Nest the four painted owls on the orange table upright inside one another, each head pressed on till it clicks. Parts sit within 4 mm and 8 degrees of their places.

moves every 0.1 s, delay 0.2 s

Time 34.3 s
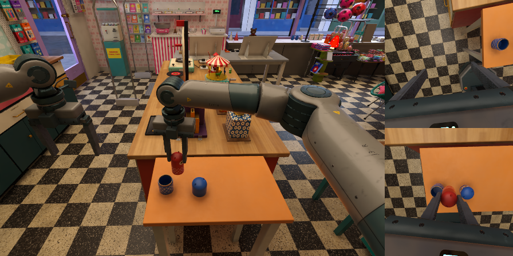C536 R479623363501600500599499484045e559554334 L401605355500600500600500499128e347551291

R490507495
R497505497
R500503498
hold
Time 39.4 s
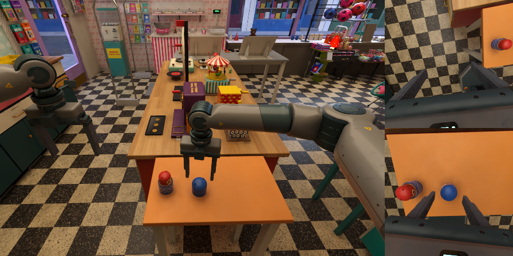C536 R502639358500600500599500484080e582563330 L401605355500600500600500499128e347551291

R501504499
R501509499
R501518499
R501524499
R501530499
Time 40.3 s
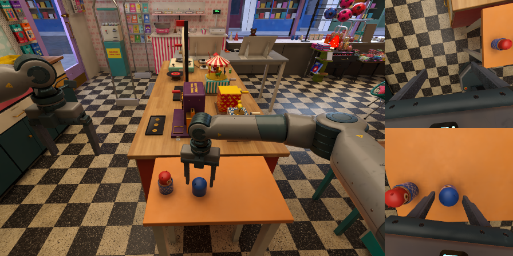C536 R503650358501600500599499484080e582569330 L401605355500600500600500499128e347551291

R501512499
hold
hold
hold
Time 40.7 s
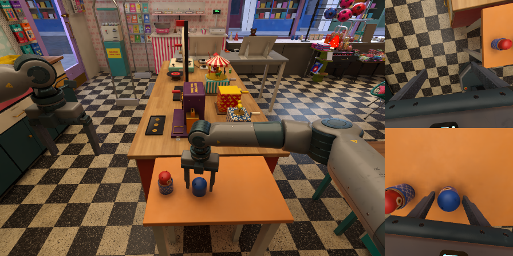C536 R503656358501600500599499484080e581573330 L401605355500600500600500499128e347551291

hold
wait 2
R501499499500500500466
hold
hold
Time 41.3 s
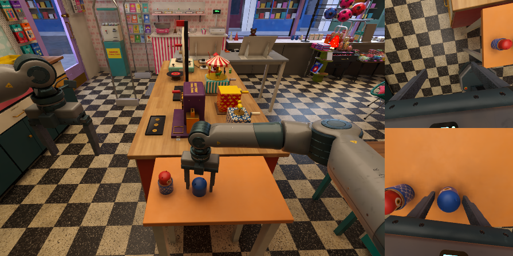C536 R503656358501600500599500484077e581574329 L401605355500600500600500499128e347551291

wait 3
R500492499
R500482499
R497465499
R492451499
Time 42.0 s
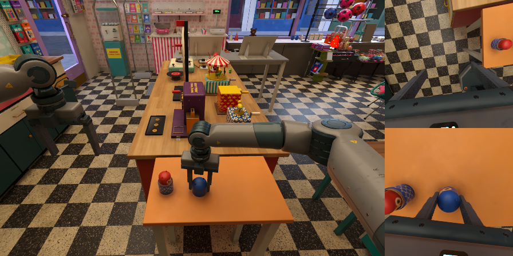C536 R503656358501600500599499484058e581574329 L401605355500600500600500499128e347551291

R482440500
R470438501
R455445502e458468509
R443456502e443475509
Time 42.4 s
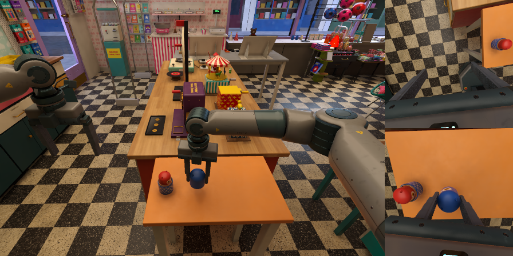C536 R499641358500600500599500484058e580567330 L401605355500600500600500499128e347551291

R436472503e437483507 Le501503502
R436485503
R447496502
R461502502501500501500
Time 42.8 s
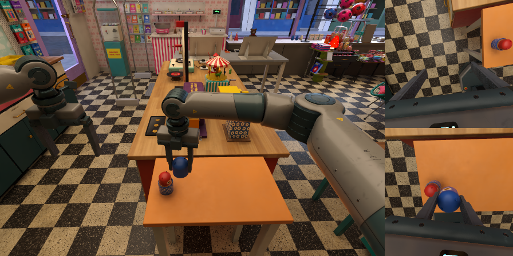C536 R480629360501600499599499484058e560558334 L401606355500600500600500499128e347552291

R477505501
R490507500
R497505499
R500503499
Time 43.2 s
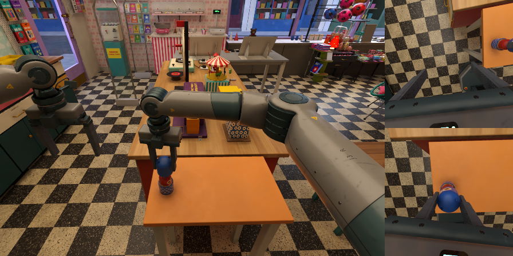C536 R470630360501600500599499484058e551558334 L402606355500600500600500499128e348552291

hold
hold
hold
hold
hold
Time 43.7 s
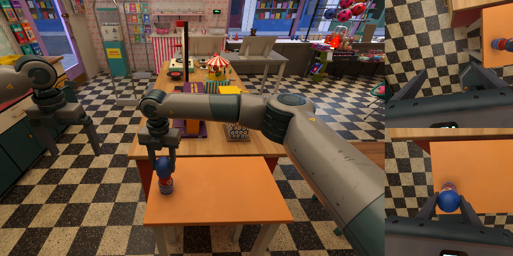C536 R469631361500600500599500484058e550559334 L402606355500600500600500499128e347552291

hold
R501502498
R501506498
R501511498
R501515499
R500519499
R500522499
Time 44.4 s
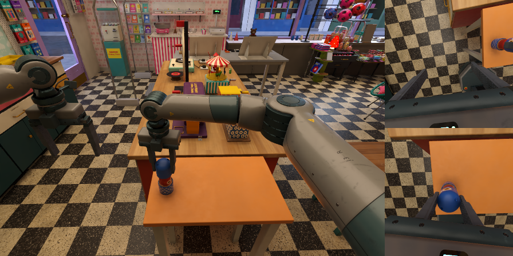C536 R470633360500600500599500484058e550560334 L402606355500600500600500499128e347552291

R501521499
R501518499
R501513499
R501509499
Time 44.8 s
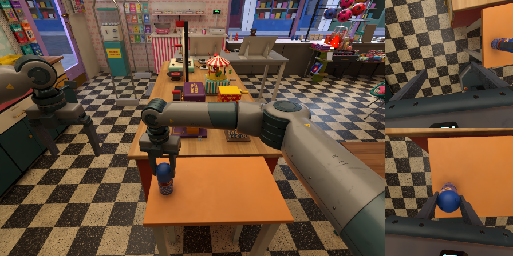C536 R469639360500600500599500484058e550564334 L402606355500600500600500499128e347552291

R501509499
R501509499
R501511499
R501512499
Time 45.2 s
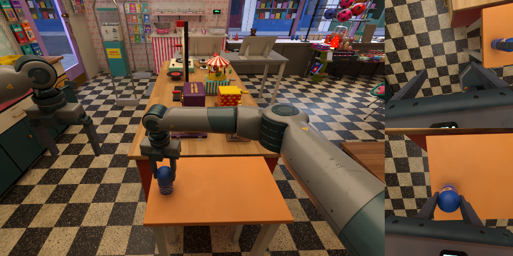C536 R469643360500600500599500484058e550566334 L402606355500600500600500499128e347552291

hold
hold
hold
hold
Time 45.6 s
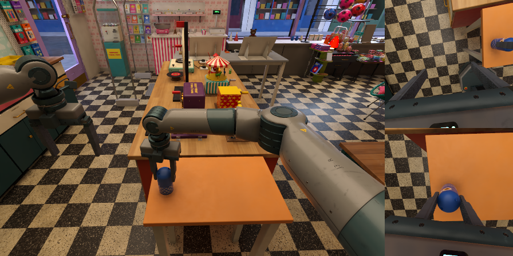C536 R469645361500600500599500484058e549567334 L401606355500600500600500499128e347553292

R501502499
R501497499
R501492499
R501488499
R502488498
R502491498
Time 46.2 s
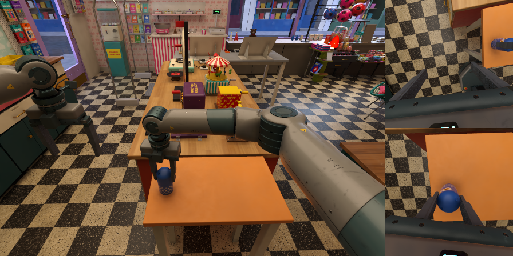C536 R469644361500600500599500484058e549567334 L402606355500600500600500499128e347552291

hold
hold
hold
hold
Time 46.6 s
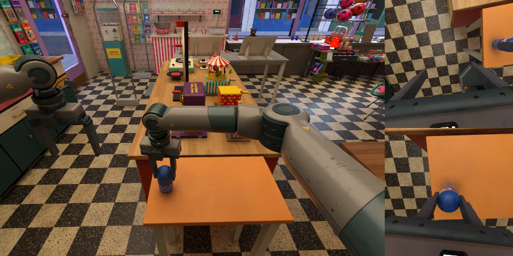C536 R470642360500600500599500484058e550565334 L402606355500600500600500499128e347552291

R501503499
R501507499
R501509499
R501507499
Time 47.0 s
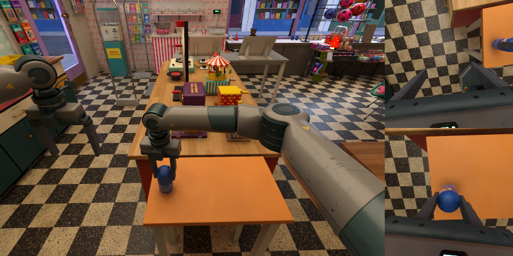C536 R469642360500600500599500484058e550566334 L402606355500600500600500499128e347552291

R501504499
hold
hold
R501500499500500500522
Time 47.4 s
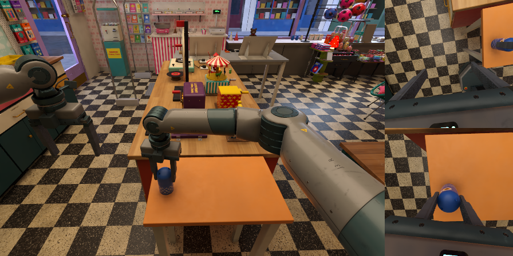C536 R469645360500600500599500484058e550567334 L402606355500600500600500499128e347552291

hold
hold
hold
R501497498
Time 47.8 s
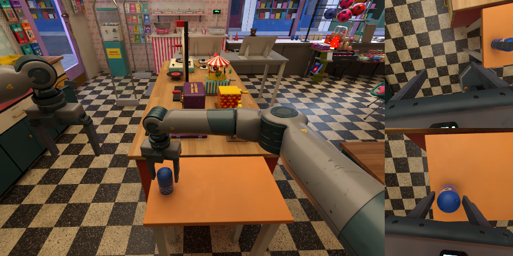C536 R469645361500600500599500484080e550567334 L402606355500600500600500499128e347552291

R501492498
R501483499
R501468499
R501453498
R503440495
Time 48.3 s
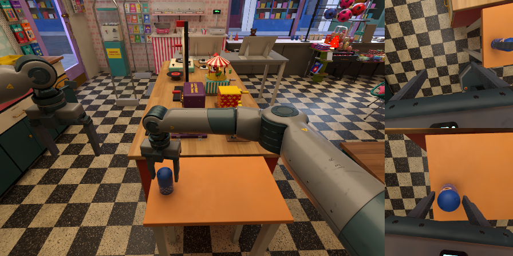C536 R469643360500600500599500484080e550566334 L402606355500600500600500499128e347552291

R506434490
R511436482
R516444476
R517458474
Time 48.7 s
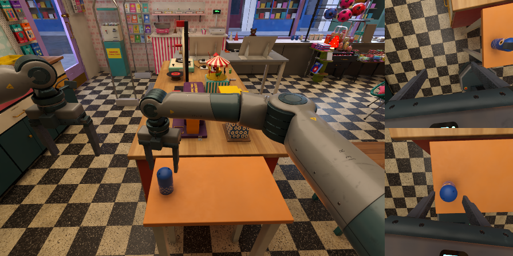C536 R470627359500600500599500484080e551557334 L402606355500600500600500499128e347552291

R515472478
R511484485
hold
hold
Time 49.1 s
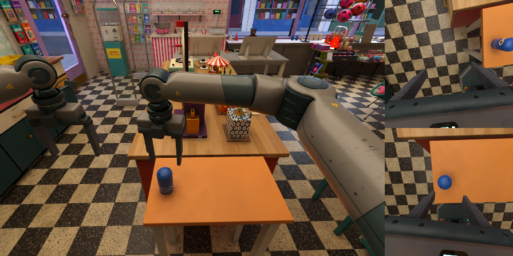C536 R474613353500600501599500484080e557548334 L402606355500600500600500499128e347552291

hold
hold
hold
hold
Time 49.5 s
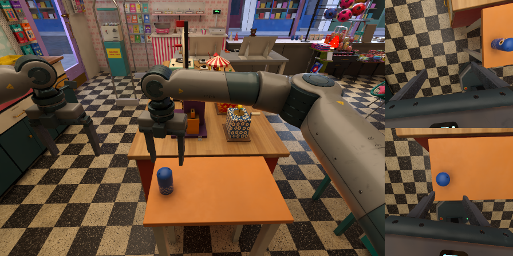C536 R475611351500600500599500484080e558547333 L402606355500600500600500499128e347552291

hold
R502499499
hold
hold
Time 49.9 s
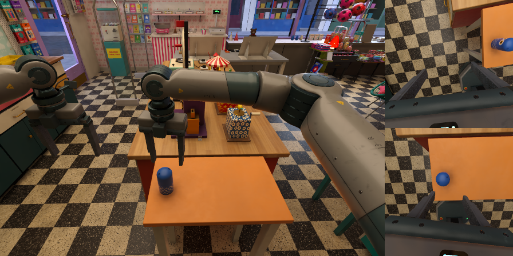C536 R475611351500600500599500484080e558547333 L402606355500600500600500499128e347552291

hold
hold
hold
hold
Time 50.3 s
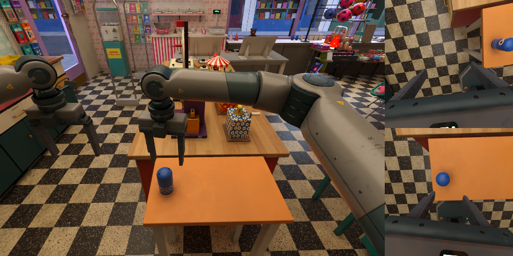C536 R475611351500600500599500484080e558547333 L402606355500600500600500499128e347552291

done
